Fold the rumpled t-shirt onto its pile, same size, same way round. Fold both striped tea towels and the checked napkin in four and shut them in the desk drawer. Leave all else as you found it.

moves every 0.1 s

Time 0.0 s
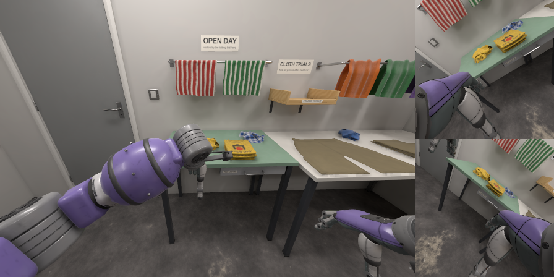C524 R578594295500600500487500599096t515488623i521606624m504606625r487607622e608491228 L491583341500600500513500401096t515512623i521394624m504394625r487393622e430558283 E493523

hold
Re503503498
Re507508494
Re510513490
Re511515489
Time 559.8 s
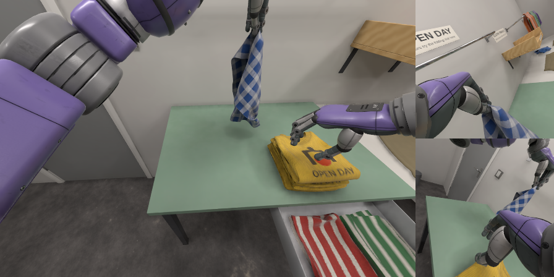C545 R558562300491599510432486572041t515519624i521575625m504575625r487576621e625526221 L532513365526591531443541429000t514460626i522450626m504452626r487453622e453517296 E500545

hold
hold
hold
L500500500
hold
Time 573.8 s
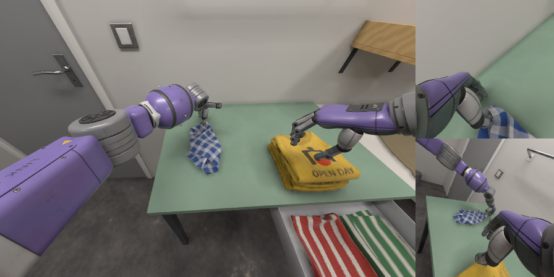C545 R558562300491599510432486572041t515519624i521575625m504575625r487576621e625526221 L495605385501600507492507401042t515482624i521425626m504425625r488424622e450548295 E500545

Lt500499500
hold
L500499500
R497502501 L500494499500501500500
R493505501 L499486498500503500500
R487508502499499499500 L497477495500506500500e481487502
R484510503 L495472492499509500500
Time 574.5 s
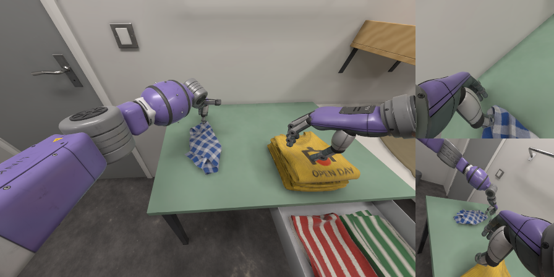C545 R555564301491599510432487572041t515519624i521575625m504575625r487576621e625528224 L494599384501600507488508401041t515482624i521425626m504425625r488424622e446546295 E500545

R482511502499499499500 L493474490499513500500
R482511501499500499500 L492480488500515500500
R482510501 L489483486500517500500
R483509501 L488486485499517500500
R484509501499500500500 L487487483499517500500
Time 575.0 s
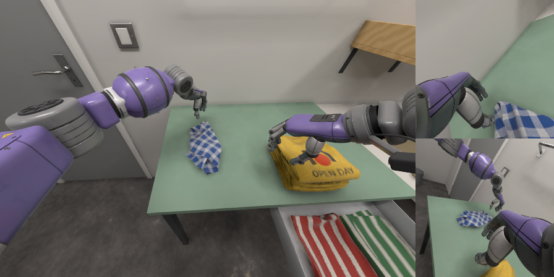C545 R547569302492599508432489572041t515519624i521575625m504575625r487576621e624533233 L490589378502600507464507407041t515482624i521425626m504425625r488424622e431542294 E500545

R483509500499500499500 L486488482499517500500
R483509500 L485490481499516500500
R484509500 L486492481499516500500
R485509501499500500500 L487494481499517500500e480498492
R485509501499500499500 L489496481499517500500e482498492
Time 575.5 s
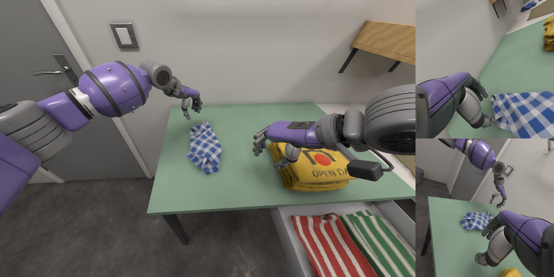C545 R537574302493600507432490572041t515519624i521575625m504575625r487576621e621538243 L483584367504600505435506424041t515482624i521425626m504425625r488424622e418541289 E500545

R485509501 L490499481499517500500
R485509501 L491500481499517500500
R485510502499500500500 L492501481500517500500
R485510502 L493501481500517500500
R485510502500500499500 L493502481500516500500
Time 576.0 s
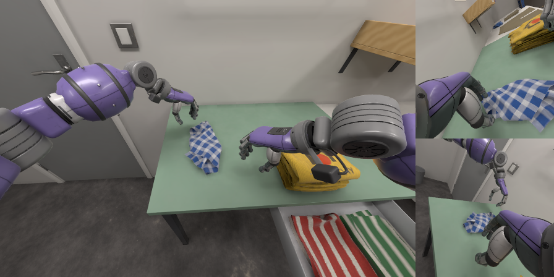C545 R530579303494600505432492572041t515519624i521575625m504575625r487576621e617544252 L478583357505600503415506448041t515482624i521425626m504425625r488424622e411543285 E500545

R485510502500500499500 L493503481499516500500
R486510502 L494504480499516500500
R486510503499500500500e490507514 L493505480499517500500
R487510503 L494507480500517500500
R486510503500500499500 L495508479500517500500
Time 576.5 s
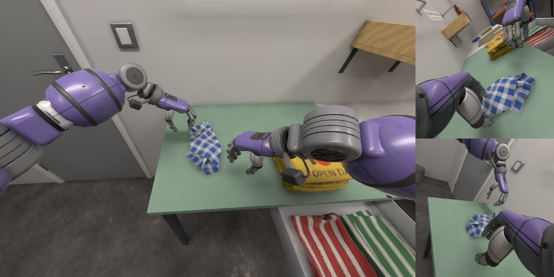C545 R522585304495600505431493573041t515519624i521575625m504575625r487576621e611549259 L475586346506600502403506476041t515482624i521425626m504425625r488424622e407546282 E500545

R486510502 L496510479500516501500
R487510503 L496509480500516500500e496502497
R490508503499500500500 L498509483499513500500
R493506502 L498507488499509500500
R496503501 L499505493499505500500
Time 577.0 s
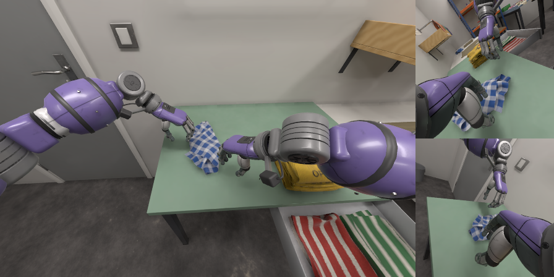C545 R516589305496600504431495573041t515519624i521575625m504575625r487576621e606553264 L473590336506600500400506501041t515482624i521425626m504425625r488424622e405548280 E500545

L499501498500502500500
R500500500 L500500500
hold
hold
hold
L502502499500502500500t500495500i500505500m500505500r500505500
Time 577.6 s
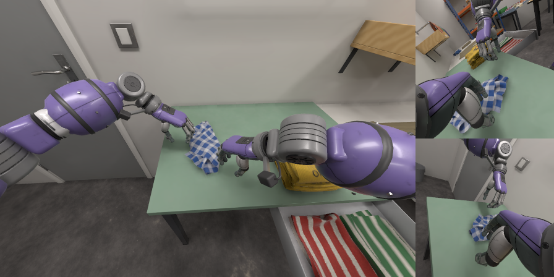C545 R516589305496600504431495573041t515519624i521575625m504575625r487576621e606554265 L473591336506600500400506503041t515482624i521425626m504425625r488424622e405548280 E500545

L503505498500504500500
L505509498500507500500
L506512498500510500500t500494499i500504499m500502499
L507514497500511499500t500499500i500501500m500501500
L506515497500511499500t500496499i500503499m500502499
